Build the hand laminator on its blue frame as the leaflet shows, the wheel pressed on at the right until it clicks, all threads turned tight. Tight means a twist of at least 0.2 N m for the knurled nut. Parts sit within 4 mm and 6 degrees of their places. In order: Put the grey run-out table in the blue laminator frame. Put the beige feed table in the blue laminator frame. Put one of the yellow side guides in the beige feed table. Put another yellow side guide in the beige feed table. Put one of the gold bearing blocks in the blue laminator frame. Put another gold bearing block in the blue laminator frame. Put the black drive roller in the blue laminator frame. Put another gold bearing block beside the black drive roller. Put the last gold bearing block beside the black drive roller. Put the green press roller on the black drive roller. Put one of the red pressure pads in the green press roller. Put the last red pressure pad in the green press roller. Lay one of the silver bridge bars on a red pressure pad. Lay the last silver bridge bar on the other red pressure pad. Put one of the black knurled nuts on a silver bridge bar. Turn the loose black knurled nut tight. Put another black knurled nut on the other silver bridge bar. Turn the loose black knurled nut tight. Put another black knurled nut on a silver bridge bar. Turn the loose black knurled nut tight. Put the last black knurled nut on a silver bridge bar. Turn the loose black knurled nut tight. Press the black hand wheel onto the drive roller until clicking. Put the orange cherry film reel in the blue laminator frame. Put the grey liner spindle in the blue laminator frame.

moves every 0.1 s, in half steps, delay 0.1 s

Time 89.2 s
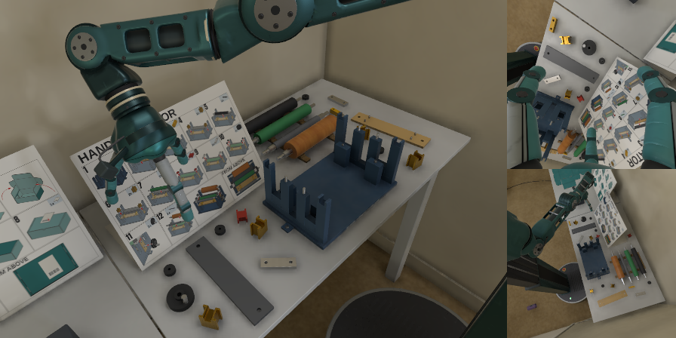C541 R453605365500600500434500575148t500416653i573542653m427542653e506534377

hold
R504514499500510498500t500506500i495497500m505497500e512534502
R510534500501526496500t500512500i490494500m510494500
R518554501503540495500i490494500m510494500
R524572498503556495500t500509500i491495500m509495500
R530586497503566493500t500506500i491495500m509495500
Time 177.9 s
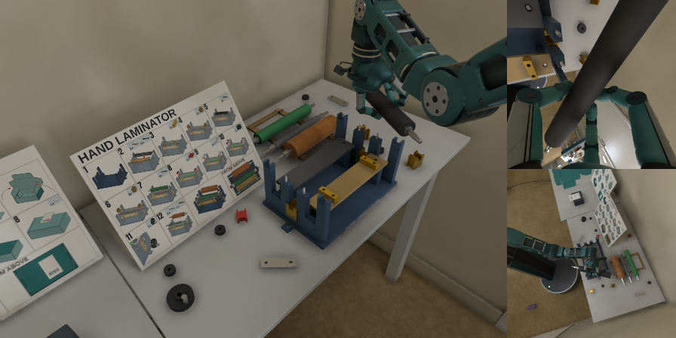C541 R581615434558581510579441518030t500460652i513508647m488507646e578572370

R496498503i496479493m500482496 B463501487
Ri496479493m500482496 B473500490
Ri496479493m500482496 B483500495
Ri496479493m500482496
Ri496479493m500482496
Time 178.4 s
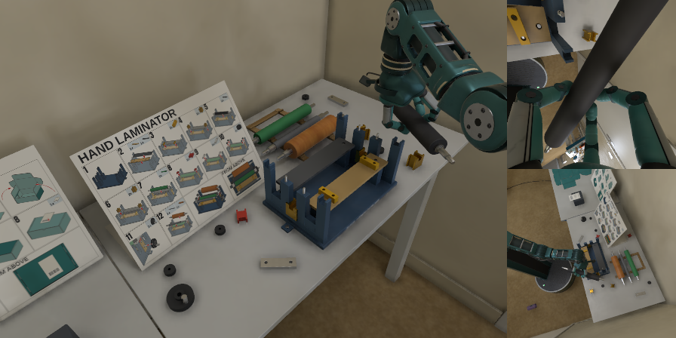C541 R588615422558581509579441515030t500460652i513508647m488507646e584572358

Ri496479493m500482496
Ri496479493m500482496
Ri496479493m500482496
Ri496479493m500482496
Ri496479493m500482496
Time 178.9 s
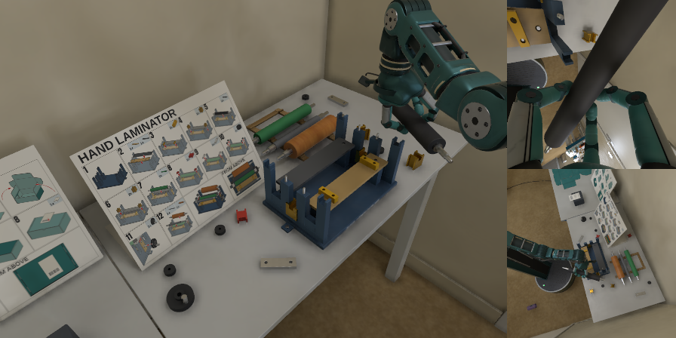C541 R588615423558581508579441515030t500460652i513508647m488507646e584572358

Ri496479493m500482496
Ri496479493m500482496
Ri496479493m500482496
R496498499500496500500i496479493m500482496
R484502502500480500500i496479493m500482496
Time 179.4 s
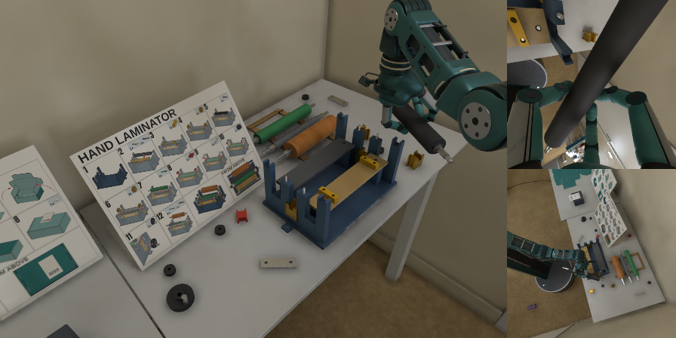C541 R588616423559581509579441517030t500460652i513508647m488507646e584572358

R469508507500460500500i496479493m500482496
R453514511498442498500i496479493m499482496
R444516515496432499500i496479493m499482496
R444516515496430499500i496479493m499482496
R447516512495430497500i496479493m500482496
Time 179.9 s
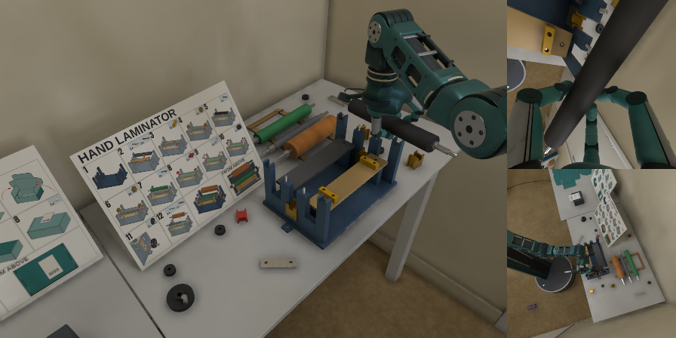C541 R576620427548580535559441555030t500460652i513508647m488507646e580573355

R449514512497428494500i496479493m499482497
R449512510497428494500i496479493m499482497
R449506508497428494500i496479493m499482497
R452502506497430492500i496479493m500482496
R454498503496430488500i496479493m500482496
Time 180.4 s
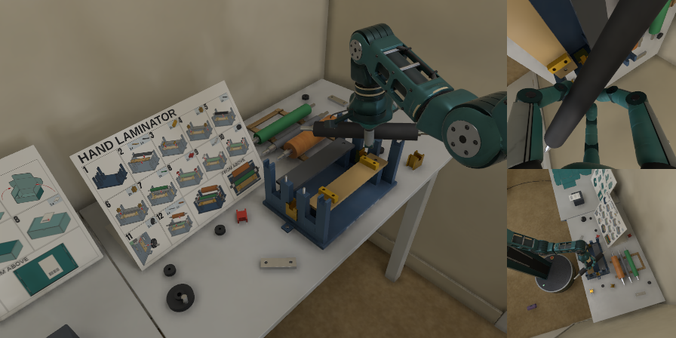C541 R562624431522579557507441580030t500460652i513508647m488507646e576575352

R456496501496430488500i496479493m500482496
R455492499496430486500i496479493m500482496
R457488495496430486500i496479493m499482497
R458482492496430485500i496479493m500482497
R462484490496436485500i496479492m499482496
